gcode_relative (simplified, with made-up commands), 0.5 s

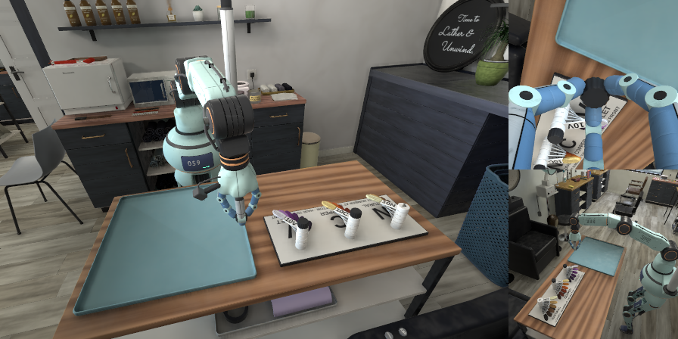R 672 116 163, -2 3 -100, -99 10 3, 22, tips 0 -17 146, 18 10 147, -17 10 147. Base. Camera 1108 65 567, -83 17 -53, 22 98 -3

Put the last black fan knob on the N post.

G91 G1 X0.0 Y0.0 Z0.0 A0.0 B0.0 C0.0 S7.6
M100 (base) 1.9 27.7 0.0
